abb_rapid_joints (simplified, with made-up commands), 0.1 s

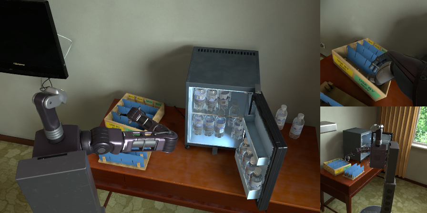R joints 8 70 -22 118 36 -54 73, 477 -309 156, 19 27 -94, 92 -39 7, 12, tips 13 27 104, 20 52 105, 5 52 105, -8 33 56, -18 33 50. Torso joints 696. Base. Camera -872 -278 1425, 74 -11 -66, -18 -98 -3
MoveAbsJ [8.3,69.7,-21.8,118.0,35.8,-53.5,73.0], v10, fine, tool0;
g_MoveTo 12.1;
Set_thumb [12.6,27.1,103.9];
Set_index [19.8,52.1,105.1];
Set_middle [5.4,51.6,104.9];
Set_ring [-8.5,33.4,55.6];
Set_little [-17.9,32.8,50.0];
Set_torso [696.1];
Set_base [0.0,0.0,0.0];

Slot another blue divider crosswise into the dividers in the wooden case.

MoveAbsJ [7.8,70.1,-21.6,118.6,35.4,-53.5,73.6], v200, fine, tool0;
g_MoveTo 12.0;
Set_thumb [12.7,26.9,104.0];
Set_index [19.8,51.5,105.1];
Set_ring [-8.5,33.3,55.6];
Set_little [-17.7,32.9,50.0];
Set_base [-31.2,18.1,-1.5];
